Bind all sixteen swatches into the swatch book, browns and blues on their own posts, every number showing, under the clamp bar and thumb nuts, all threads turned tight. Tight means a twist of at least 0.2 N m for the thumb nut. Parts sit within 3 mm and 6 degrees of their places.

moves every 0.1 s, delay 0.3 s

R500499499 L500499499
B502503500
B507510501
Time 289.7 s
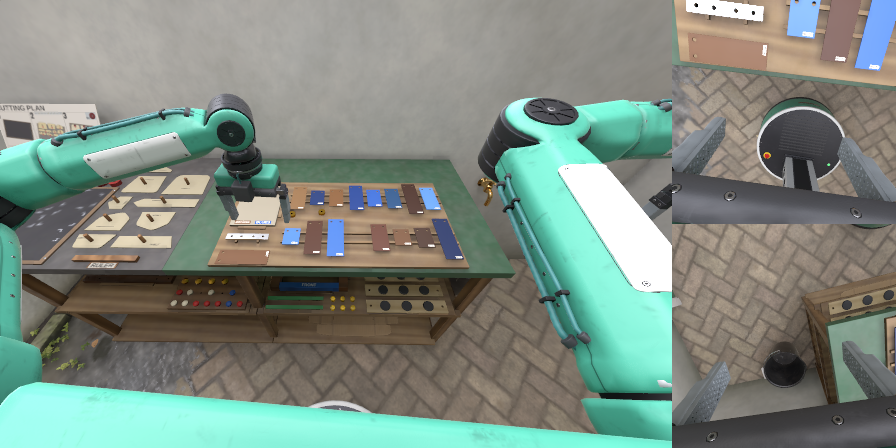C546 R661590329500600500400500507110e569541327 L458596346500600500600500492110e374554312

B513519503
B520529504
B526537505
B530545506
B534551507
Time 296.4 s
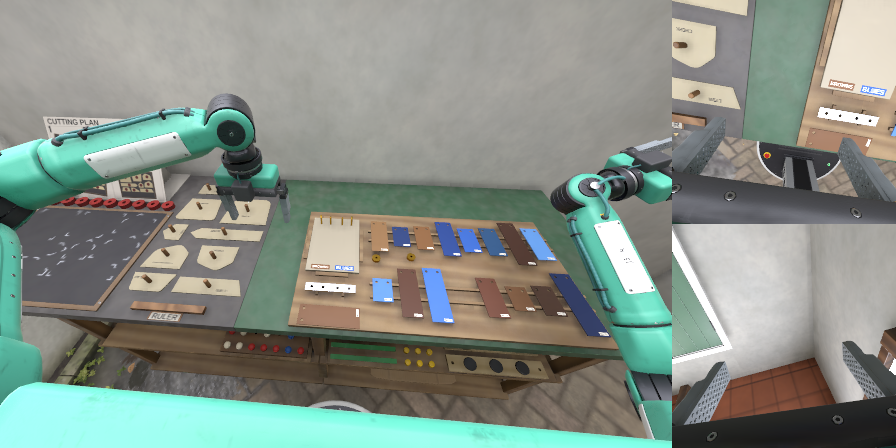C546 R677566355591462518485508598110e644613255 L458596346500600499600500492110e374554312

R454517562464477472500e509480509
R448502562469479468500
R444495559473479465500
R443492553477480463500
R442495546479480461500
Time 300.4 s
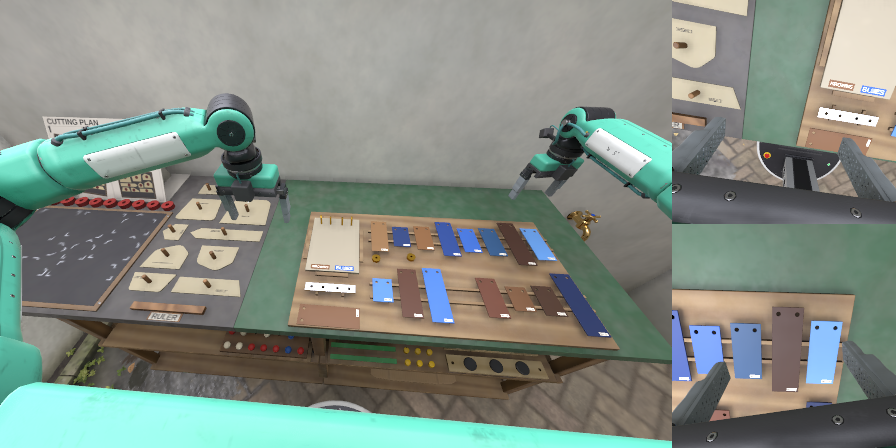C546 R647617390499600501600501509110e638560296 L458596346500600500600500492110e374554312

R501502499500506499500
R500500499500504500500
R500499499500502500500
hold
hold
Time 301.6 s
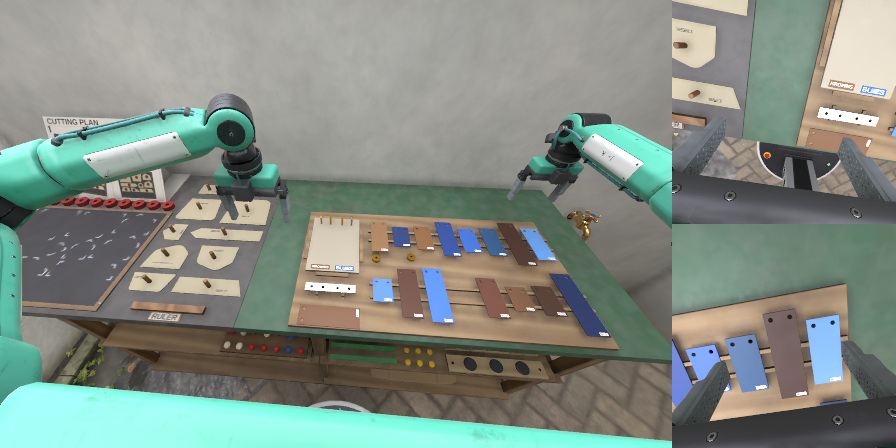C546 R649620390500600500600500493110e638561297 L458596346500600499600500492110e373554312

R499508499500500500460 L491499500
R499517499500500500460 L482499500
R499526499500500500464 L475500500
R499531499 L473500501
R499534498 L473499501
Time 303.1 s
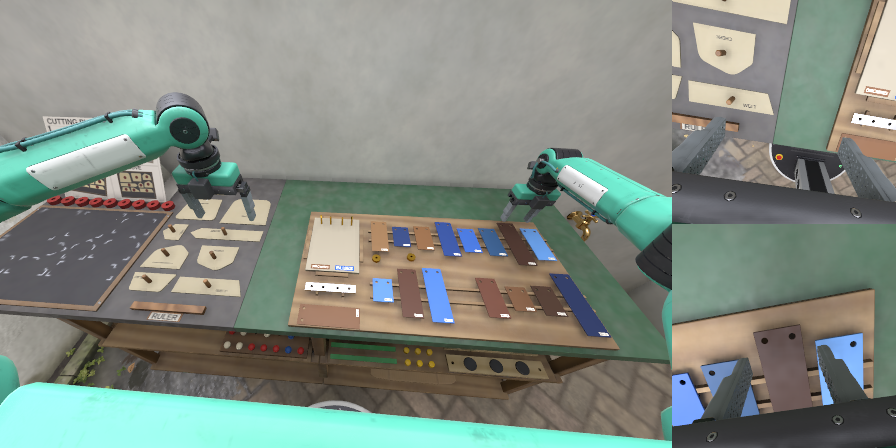C546 R649642391500600500600500493064e635571299 L439596347500600499600500492110e361556299

hold
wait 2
R498504502 L500499499
R497509505
R496512506
R497512505
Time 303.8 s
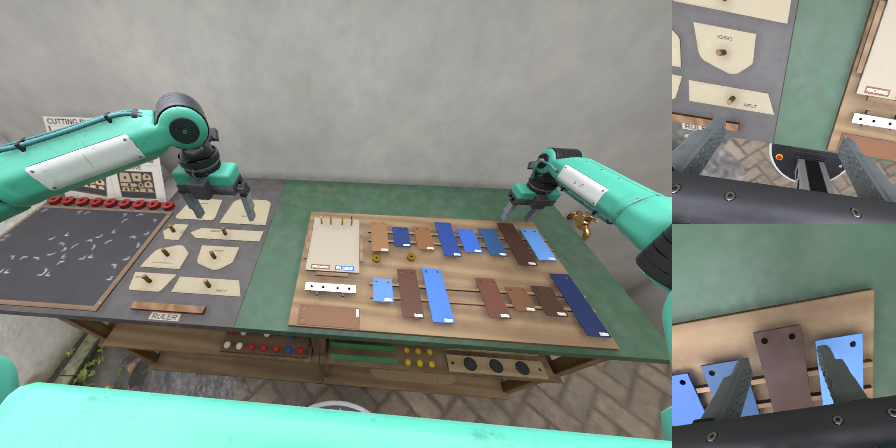C546 R649643391500600500600500493064e634571300 L438596347500600500600500492110e361556299

R498511503
R499510500
R500508498
R500507498
R499504499
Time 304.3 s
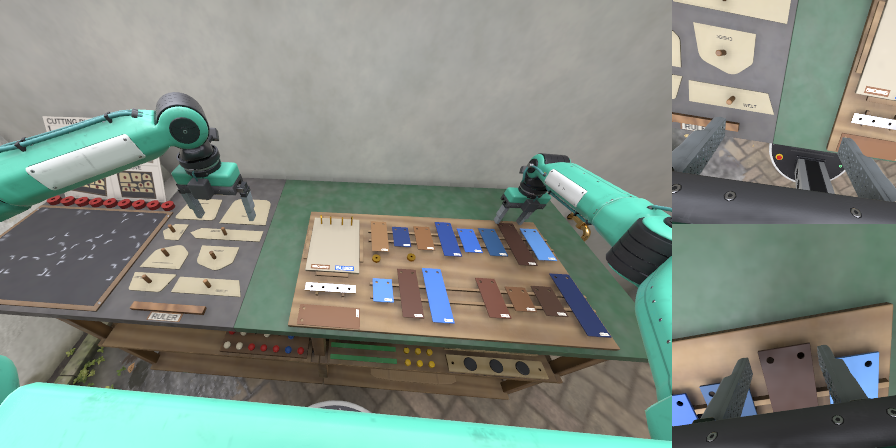C546 R648650394500600500600500493064e628575304 L439596347500600499600500492110e361556298

R499502499
hold
hold
R500498498500500500478
hold
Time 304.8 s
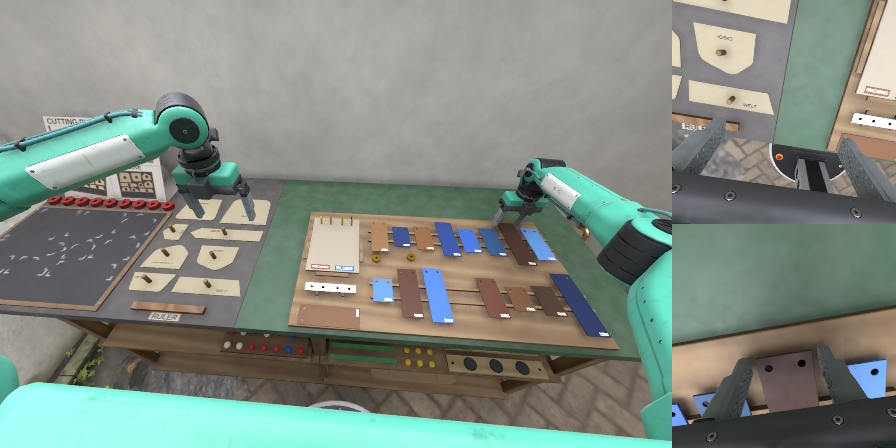C546 R648652394500600500600500493064e627576304 L439596347500600499600500492110e361556298

hold
hold
R499498498
R499493498
R499486498
R495476498
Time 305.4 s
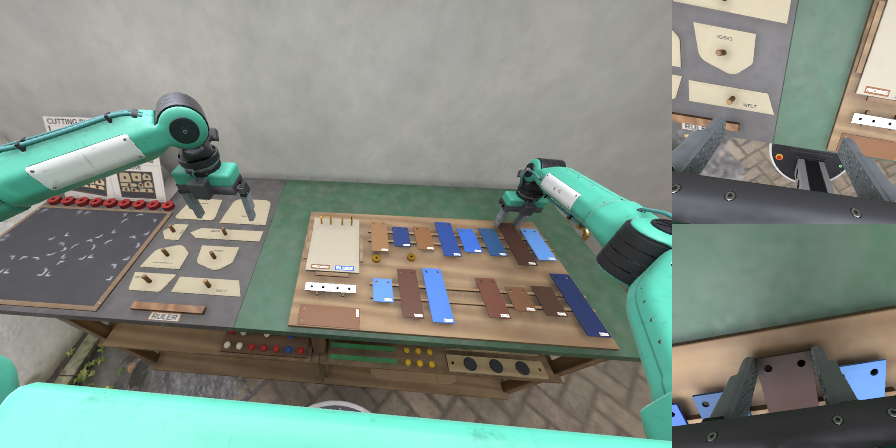C546 R648652394500600500600500493053e627576304 L439596347500600499600500492110e361556298

R488469498
R472471498
R455480499
R446490499
R444495499
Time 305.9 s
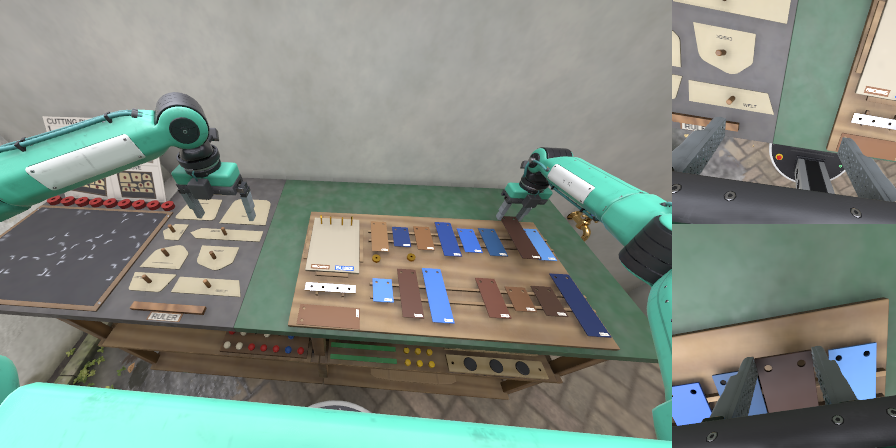C546 R642641394500600500600500493053e632570301 L438596347500600499600500492110e361556298

R443498498
R443498498500500500500
R443498498
R444497499
R444497498
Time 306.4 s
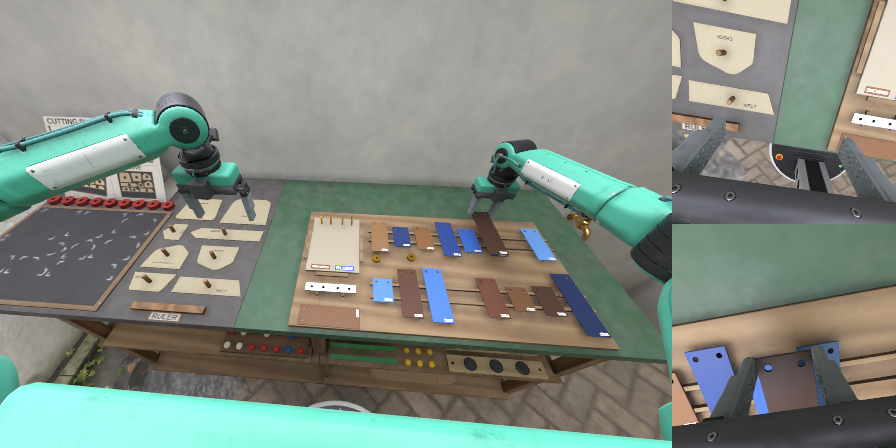C546 R613638393500600500600500493053e632569302 L439596347500600499600500492110e361556298

R443498498
R443498498
R444498499
R444497499
R444498498
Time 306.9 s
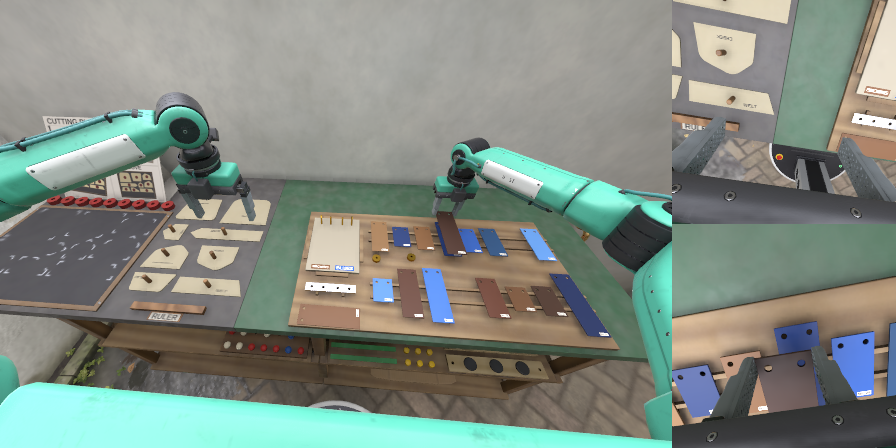C546 R583638392500600500600500493053e624570308 L439596347500600499600500492110e361556298

R443498498
R443498498
R444497499
R444497499
R444497498
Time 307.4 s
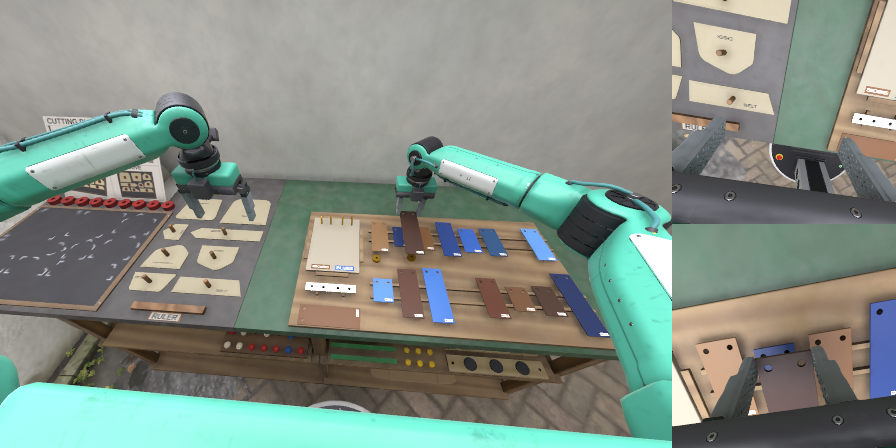C546 R554637392500600500600500493053e609571317 L439596347500600499600500492110e361556298

R444498498
R445498498
R443498498
R444497498
R445498498
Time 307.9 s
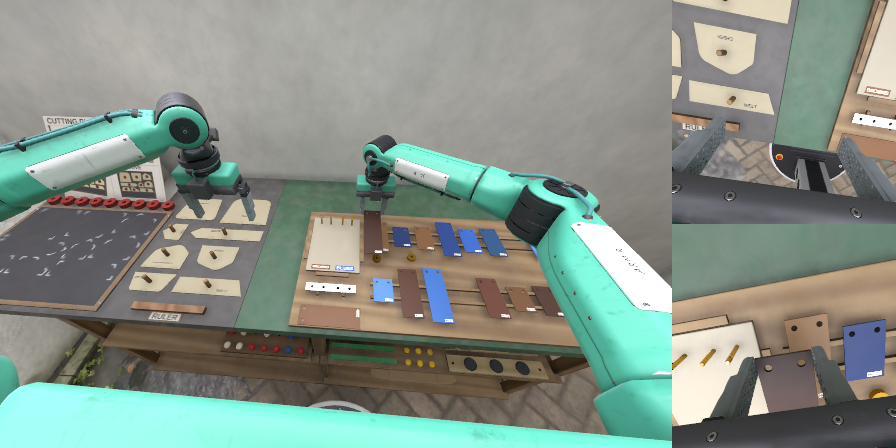C546 R524636391500600499600500493053e589571324 L439596347500600499600500492110e362556298

R452499498
R460501498
R474503499
R486505499
hold
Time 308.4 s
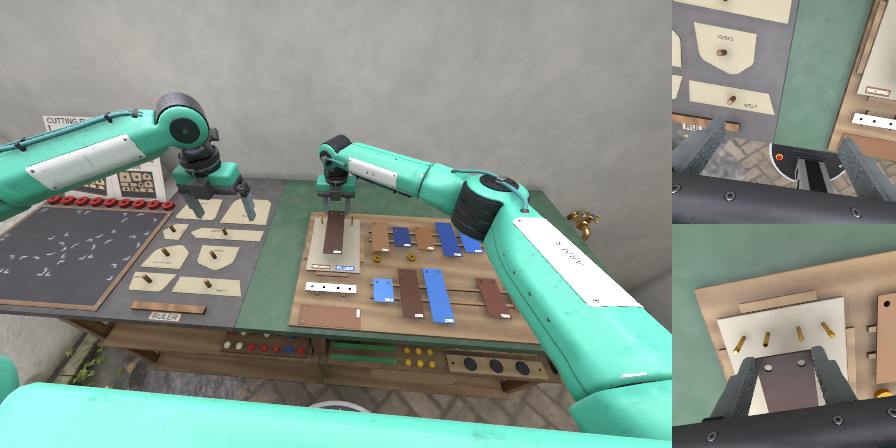C546 R497636391500600499600500493053e566572327 L439596347500600499600500492110e362556298

hold
R501499498
hold
hold
hold
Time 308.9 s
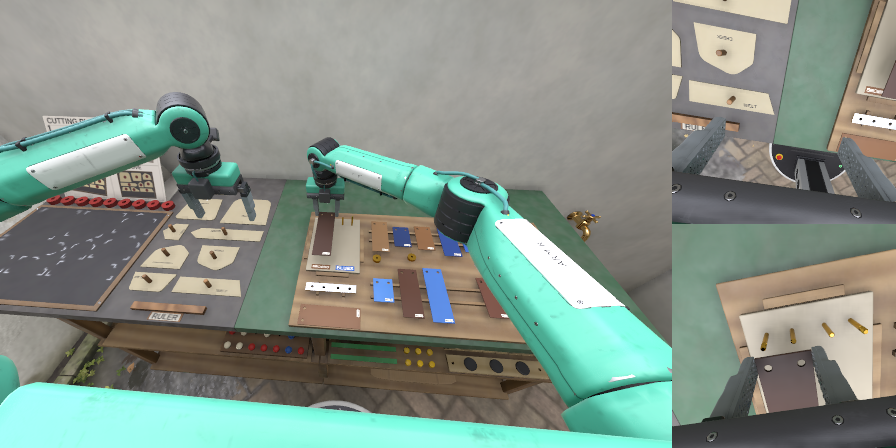C546 R493638391500600500600500493053e562573327 L439596347500600499600500492110e362556298

R502499499
R503499499
hold
hold
hold
R501499500
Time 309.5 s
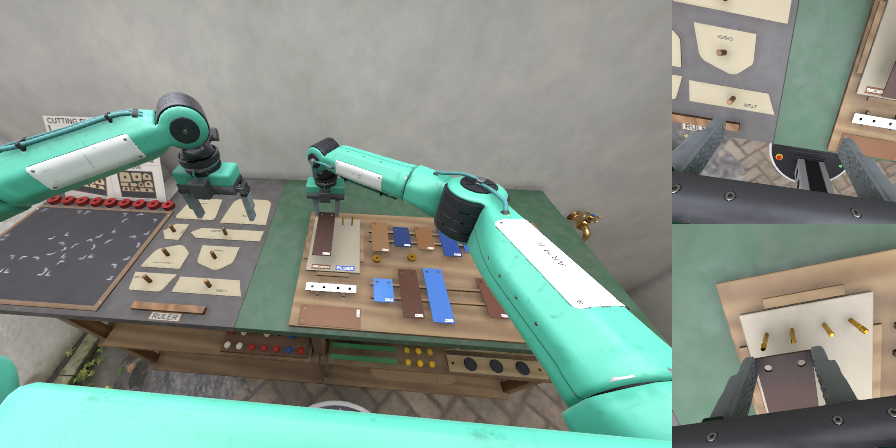C546 R494638391500600500600500493053e562573327 L439596347500600499600500492110e362556298

R500499502
R499499503
R499500503500499500500
R500502502
R501504502
R501504502
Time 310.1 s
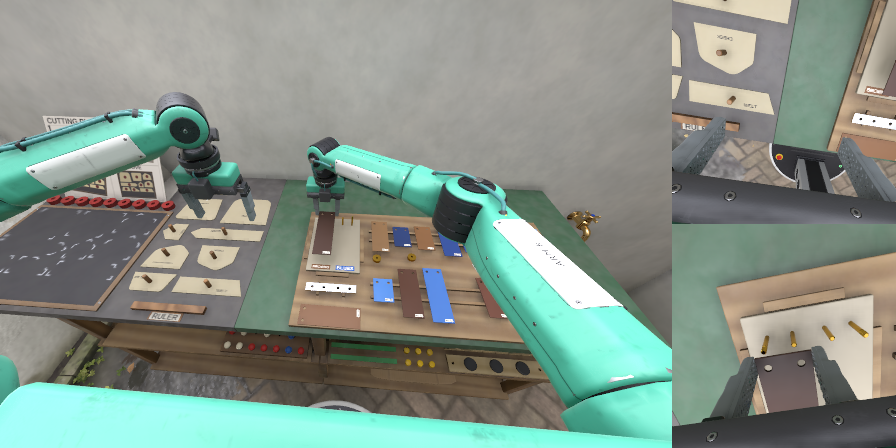C546 R493638392500600500600500493053e560573327 L439596347500600499600500492110e362556298

R500503502
R500502501
R500502500
R501503499
R501504498
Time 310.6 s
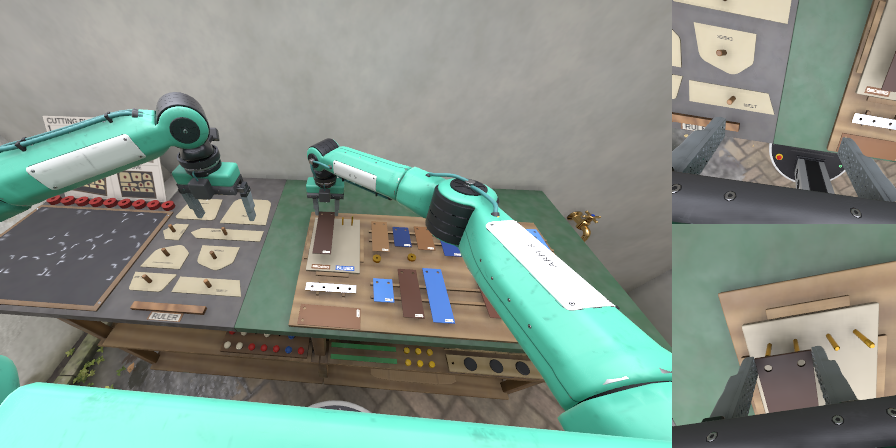C546 R493640394500600499600500494053e557574327 L439596347500600499600500492110e362556298

R501505499
R501505499
R501504498
R501504498
R501505498
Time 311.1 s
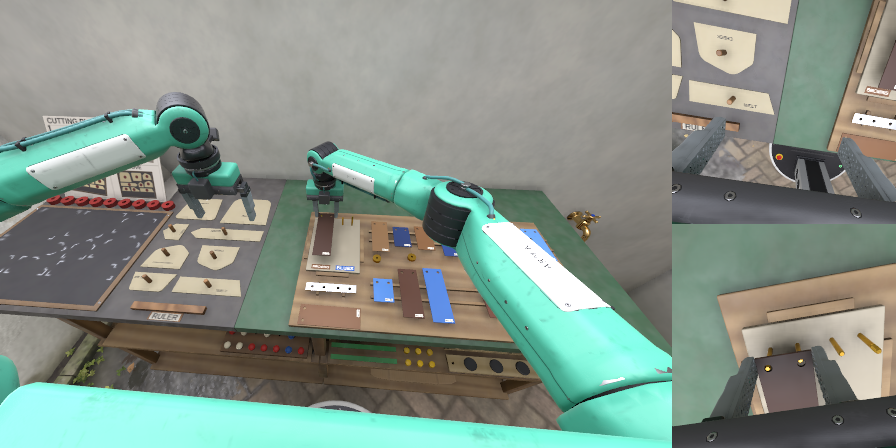C546 R493643394500600500600500494053e556575326 L439596347500600499600500492110e362556298

R501505499
R501505499
R501504498
R501504498
R501504499
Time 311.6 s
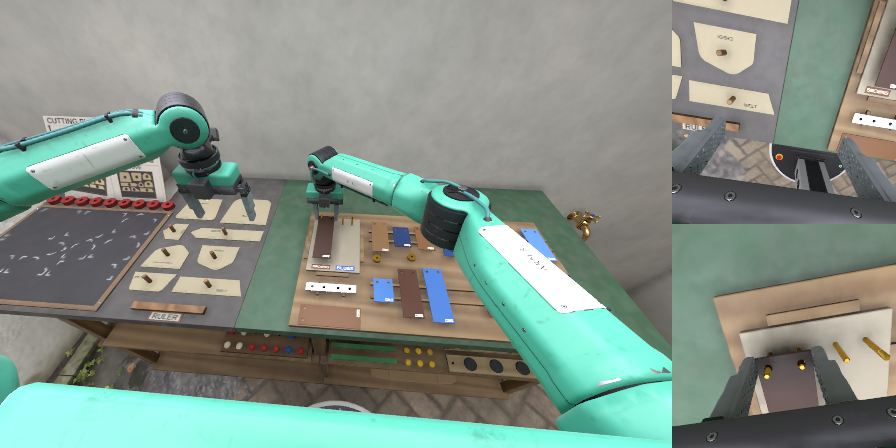C546 R493646394500600500600500494053e555577326 L439596347500600499600500492110e362556298

R501505499
R501505498
R501505498
R501504498
R501503498
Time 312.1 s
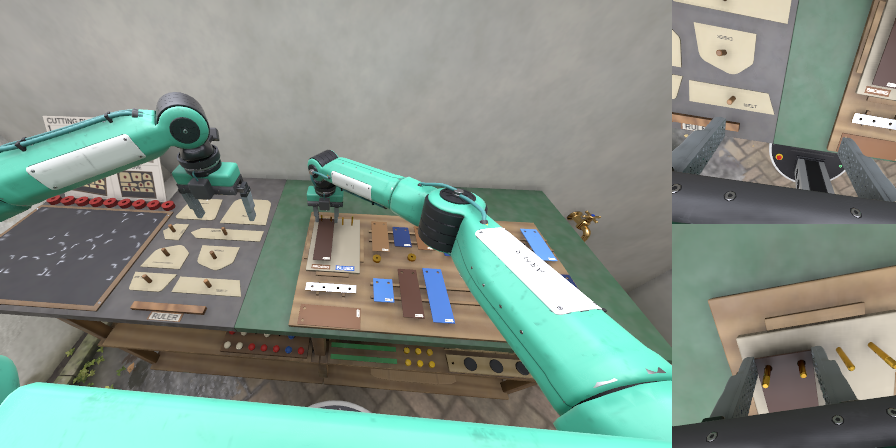C546 R493649394500600500600500494053e555578325 L439596347500600499600500492110e362556298

R501502498500500500510
R501500499500500500506
R501499499
hold
hold
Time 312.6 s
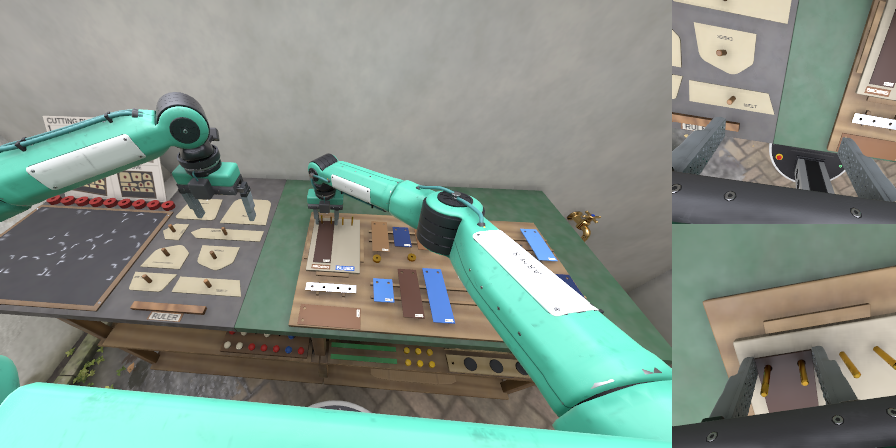C546 R493651394500600500600500494063e554579325 L439596347500600499600500492110e362556298

hold
R501491498
R502482498
R504469498
R509464496
R527471490
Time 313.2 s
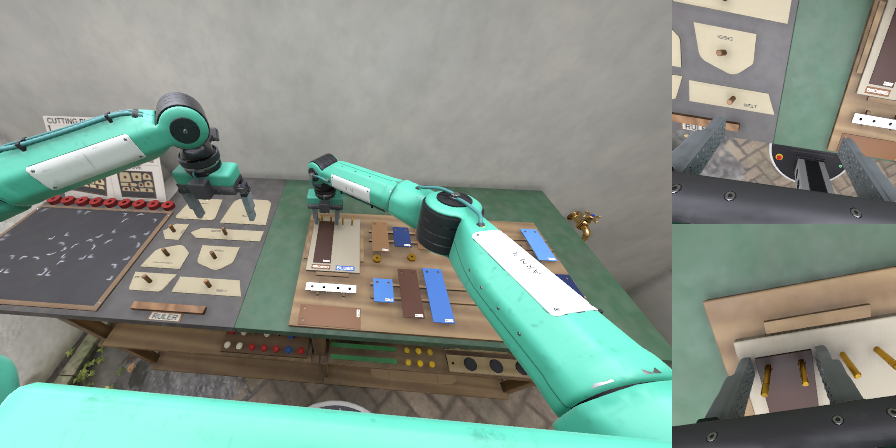C546 R493649394500600500600500494059e555578326 L439596347500600499600500492110e362556298

R545485484
R555496481
R556499480
R555501480
R555501480
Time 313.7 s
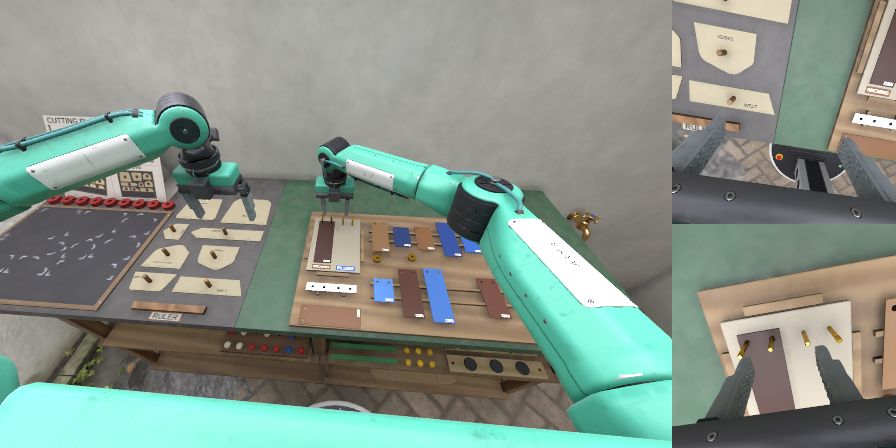C546 R506637390500600500600500494059e578572326 L439596347500600499600500492110e362556299

R556502480
R556501480
R556501480
R556501480500501500505
R555501480
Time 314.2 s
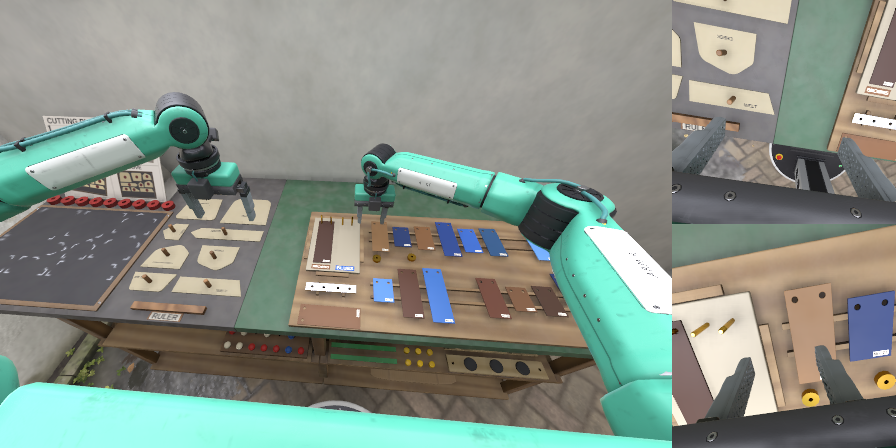C546 R534638381500600500600500494059e607572318 L439596347500600499600500492110e362556298

R555501480
R555501481
R555501481
R554500481e532495469
R555500480e531494467
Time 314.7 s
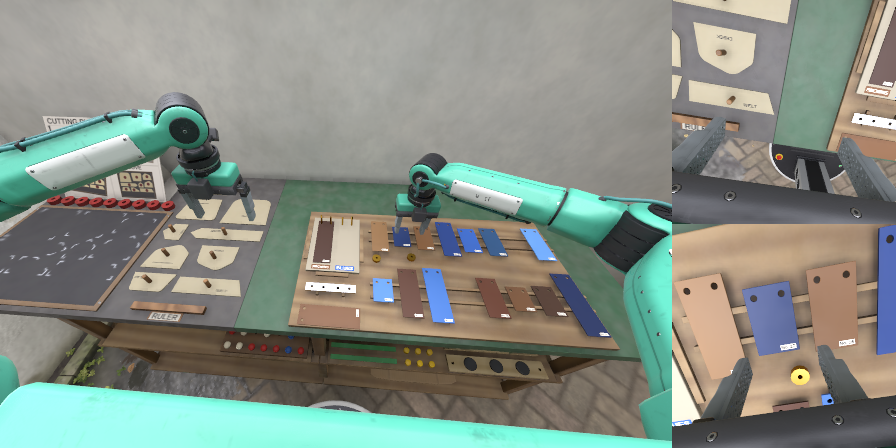C546 R563639371500600500600500493064e631571303 L439596347500600499600500492110e361556298

R554500481e528495467
R554501481e526496466
R554500481
R553500480
R553501480
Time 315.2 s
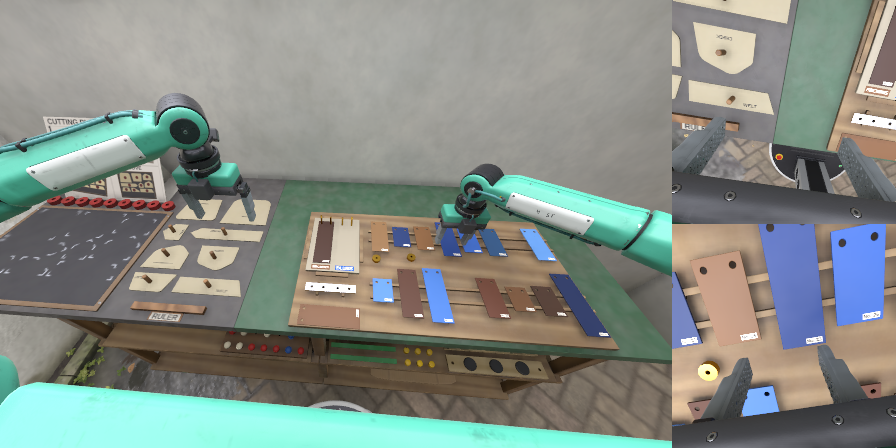C546 R591639362500600500600500493064e647568284 L439596347500600499600500492110e361556299

R554501481
R554500481
R554500481
R554500480
R553501480
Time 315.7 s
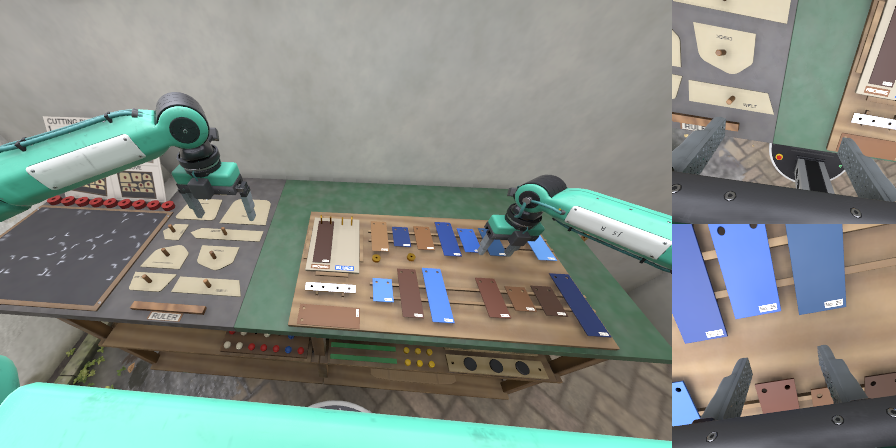C546 R620640352500600500600500493064e657567266 L439596347500600499600500492110e361556299

R552501481
R551502482e505495482
R547506483e504494485
R537511486e502499492
R523513491
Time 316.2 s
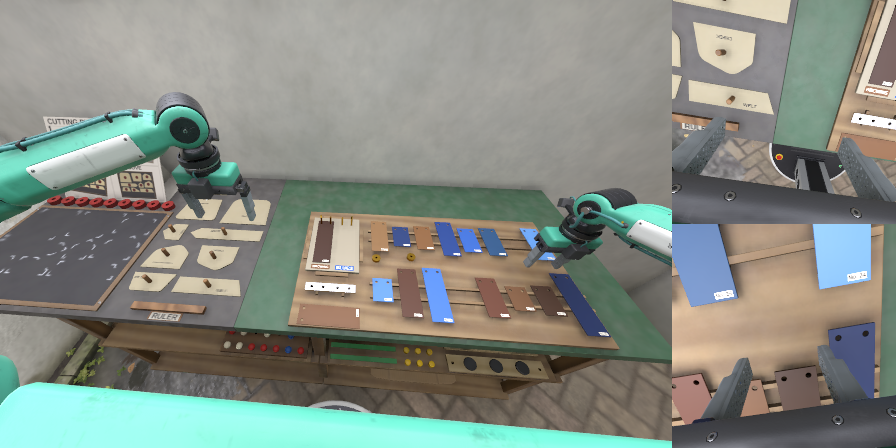C546 R648641343500600500600500493064e662564251 L438596347500600499600500492110e361556299

R511512495
R503507498
hold
hold
hold
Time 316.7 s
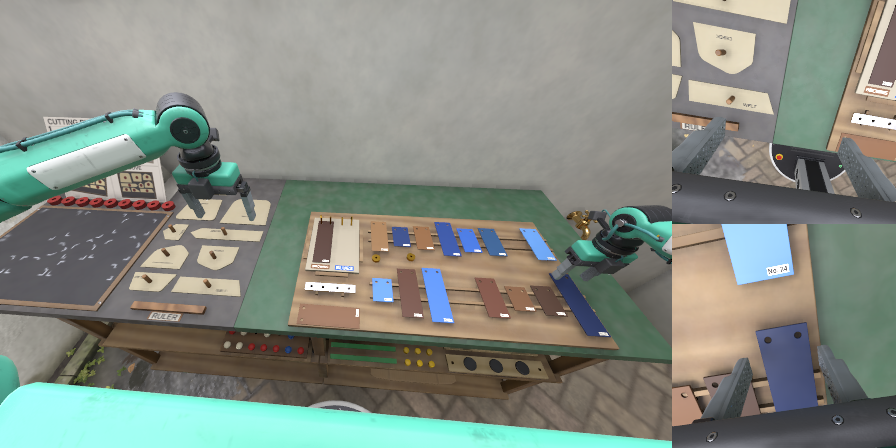C546 R663647338500600500600500493064e663565248 L438596347500600499600500492110e361556299

hold
L499499499
R498498500
R497498500
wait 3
R500505501
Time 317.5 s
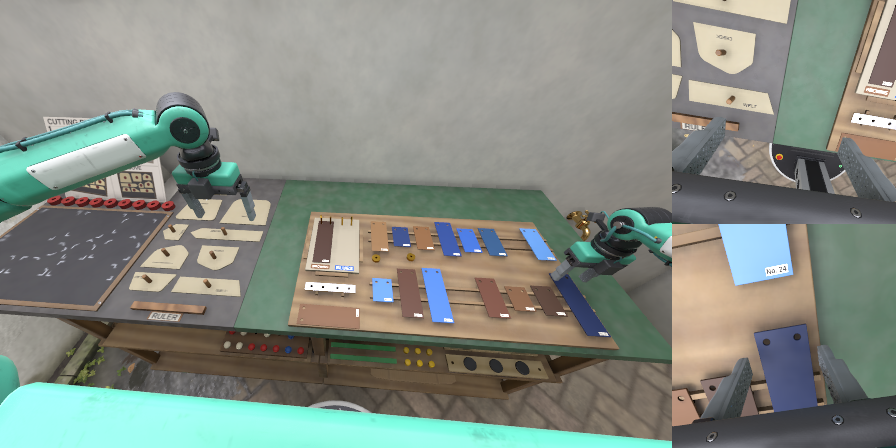C546 R662647338500600500600500493064e663565248 L438596347500600499600500492110e361556299

R501510502
R501511502
R500508500
R499504499
R499501499500500500500
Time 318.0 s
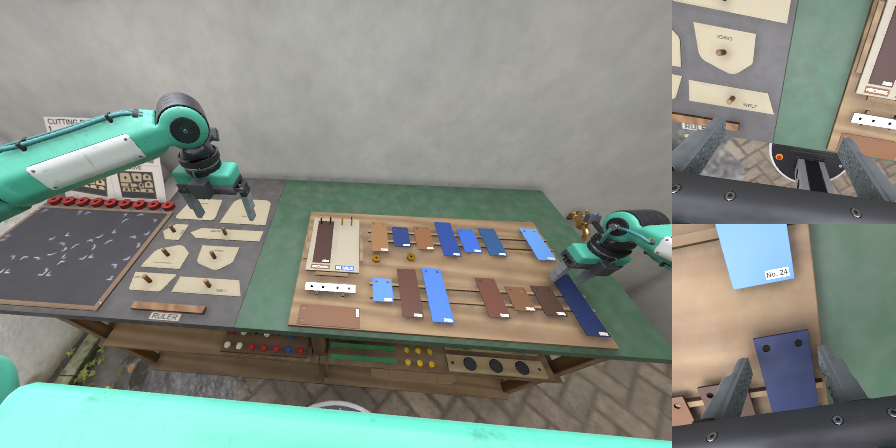C546 R663651339500600500600500493064e662566250 L438596347500600499600500492110e361556299

hold
hold
R499499499500500500478
hold
hold
hold
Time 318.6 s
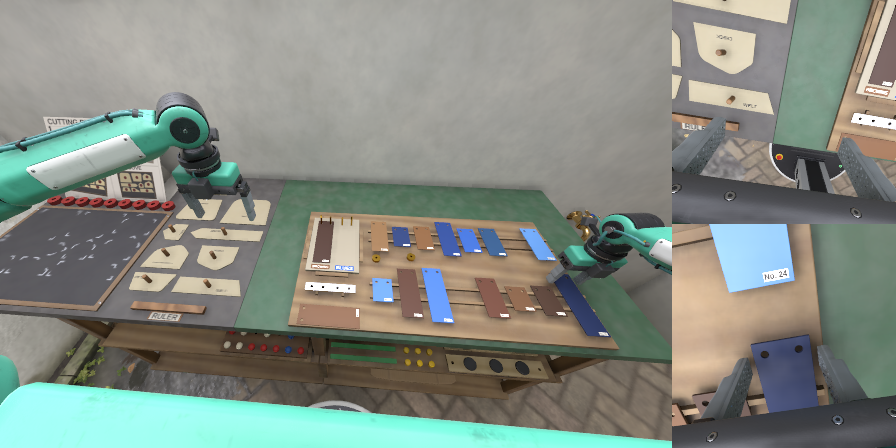C546 R663652339500600500600500493064e662566250 L438596347500600499600500492110e361556299

R499498500
R499493500
R498487500
R493477501
R485471503
R469476509
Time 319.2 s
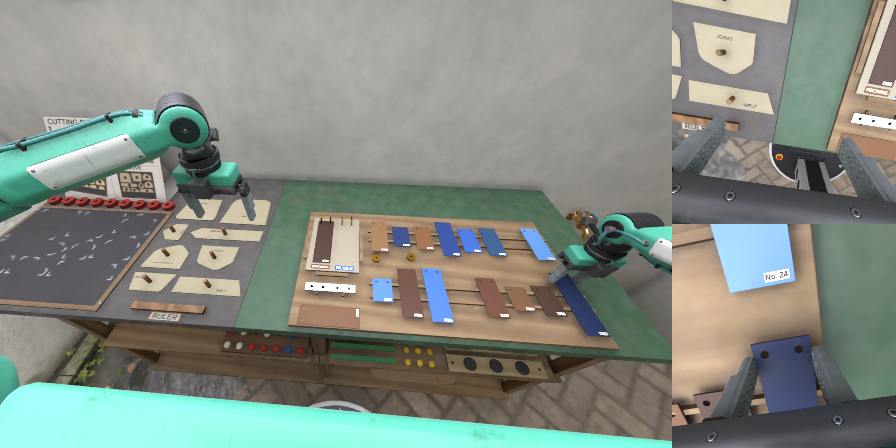C546 R662651339500600500600500493053e662566250 L438596347500600499600500492110e361556299

R454485514
R446493517
R444496517e492503528
R445497516e491501529
R445497516
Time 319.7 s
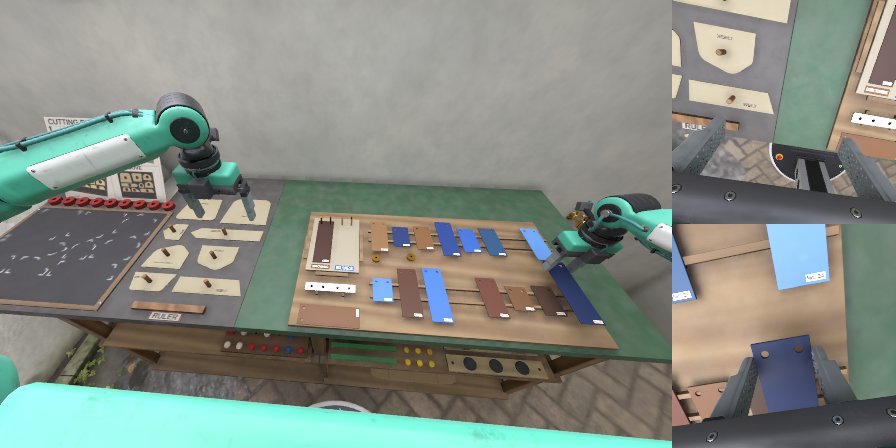C546 R648641344500600500600500493053e661565255 L438596347500600500600500492110e361556299

R445497516
R444498516
R445498517
R445498517
R445498516e478503537
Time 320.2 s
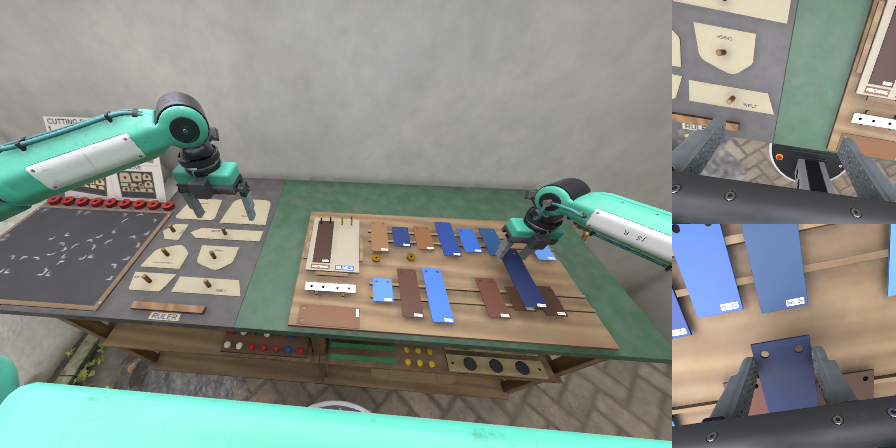C546 R619640353500600500600500493053e655567270 L438596347500600499600500492110e361556299

R444498516
R446497517
R445497517
R445497517
R445497516
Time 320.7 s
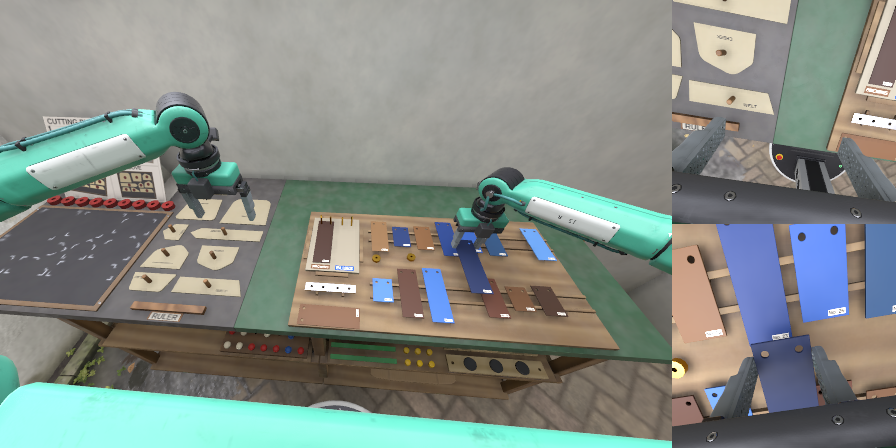C546 R590639362500600499600500493053e644569289 L439596347500600499600500492110e361556299

R446498516
R446498516e460502533
R445498517e457500532
R446497517
R445497516
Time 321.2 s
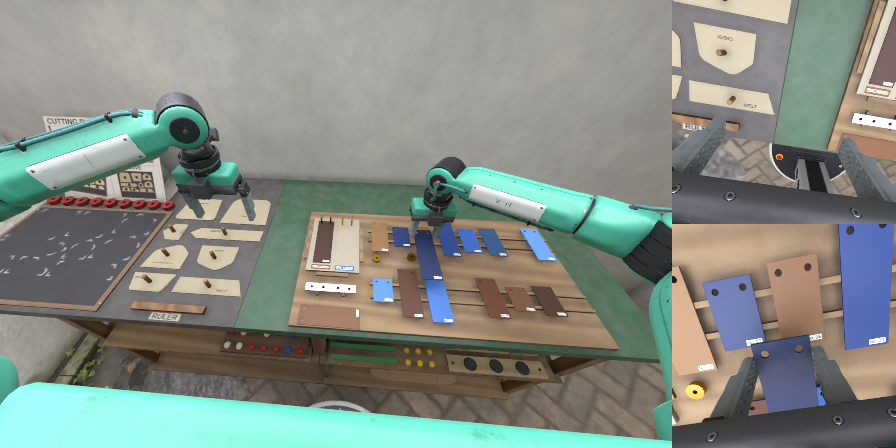C546 R561639371500600499600500493053e625572307 L439596347500600499600500492110e361556299

R445497516
R446498516
R448498515
R454499513
R462501511
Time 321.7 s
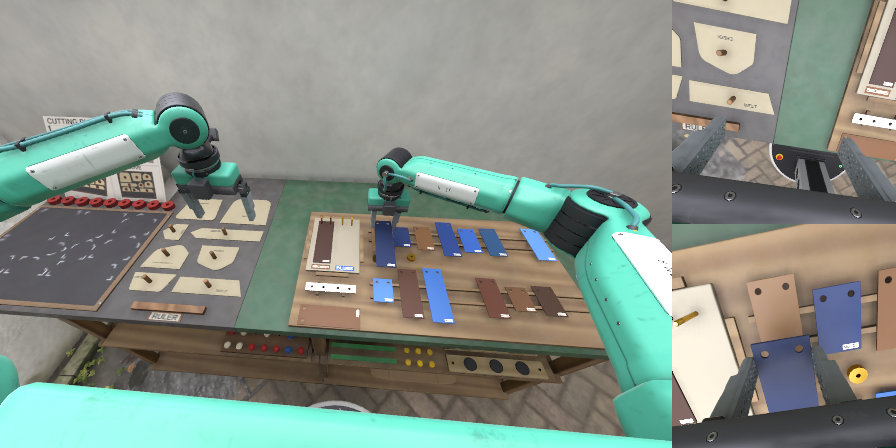C546 R532638380500600499600500493053e600572321 L439596347500600499600500492110e361556298

R475504507
R487505503
R496503501
hold
hold
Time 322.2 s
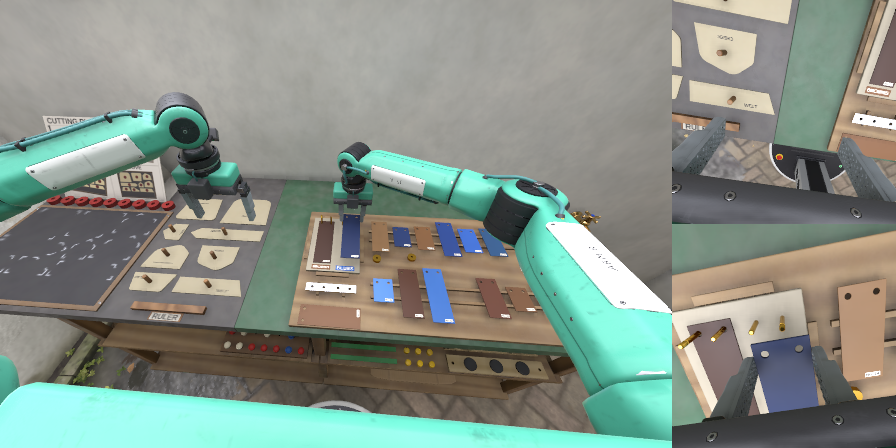C546 R512639386500600499600500493053e583573325 L439596347500600499600500492110e362556298

hold
hold
hold
R503499498
hold
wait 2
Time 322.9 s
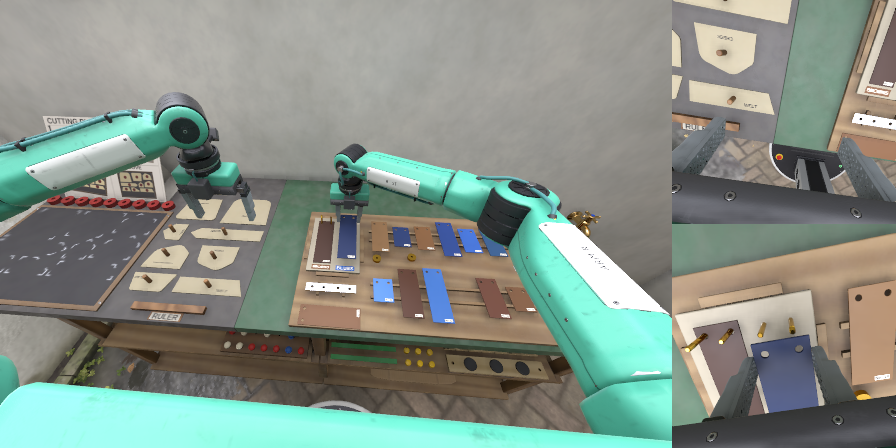C546 R511640386500600500600500493053e583574325 L439596347500600499600500492110e362556298

hold
R500499501
R500499503
R499499504
R500499505
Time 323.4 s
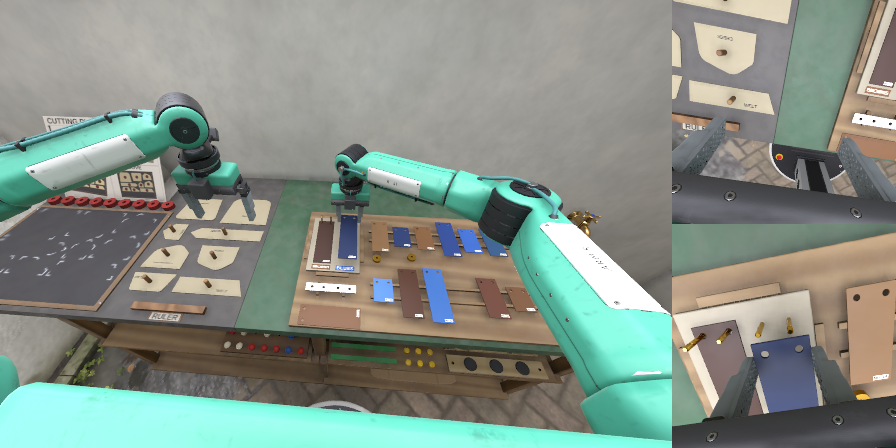C546 R511640386500600500600500493053e583574326 L439596347500600499600500492110e362556298

R500500505
R500501504
R500501502
R500502500
R501503499
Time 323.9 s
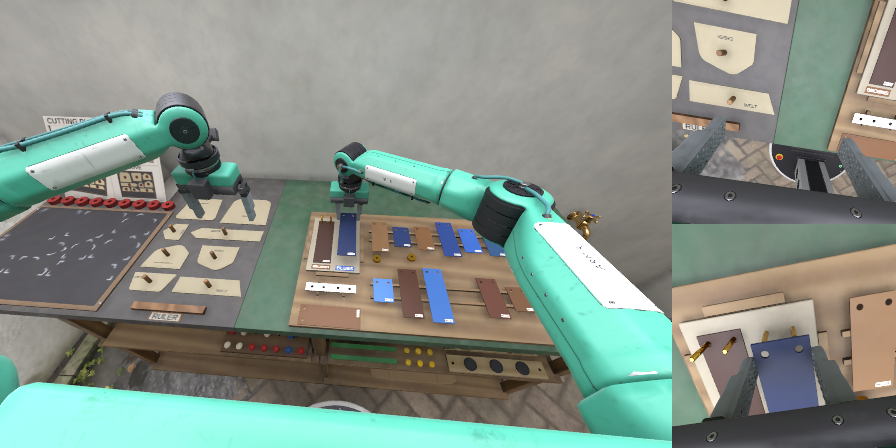C546 R511640389500600500600500493053e580574326 L439596347500600499600500492110e362556298

R501505499
R501505499
R501505499
R501504499
R501505499
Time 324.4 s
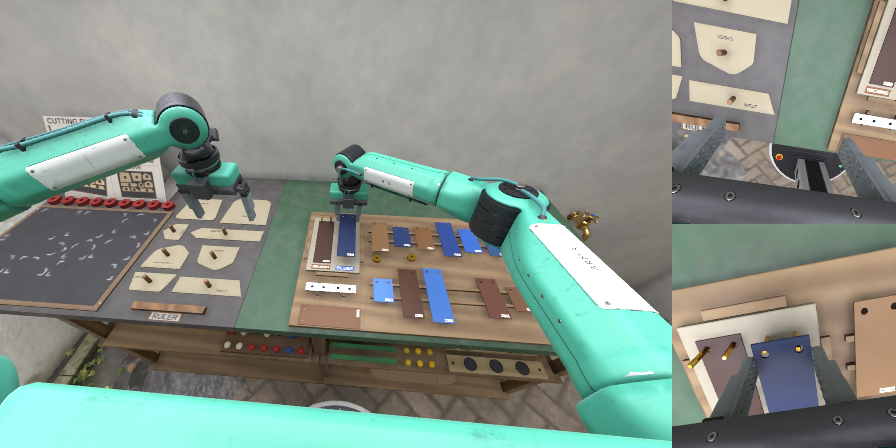C546 R511643389500600500600500493053e579575326 L439596347500600499600500492110e362556298

R501505499
R501505498
R501505498
R501505499
R501504499
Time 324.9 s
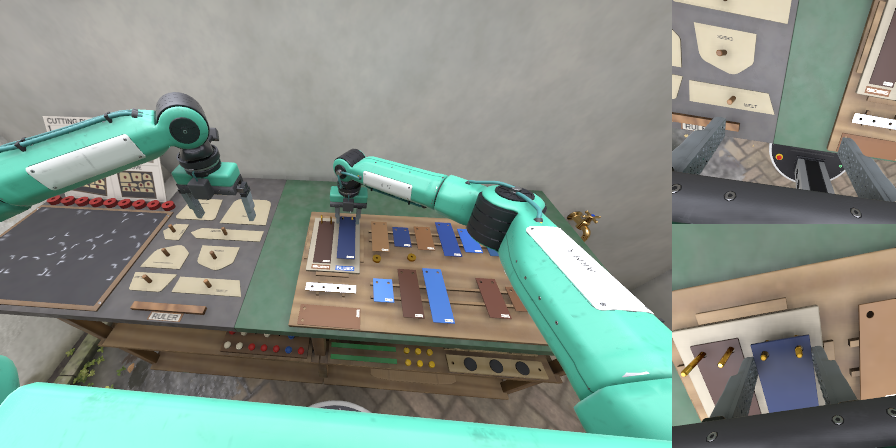C546 R511646389500600500600500493053e578577326 L439596347500600499600500492110e362556298

R501504499
R501505499
R501505499
R501505499
R501504498
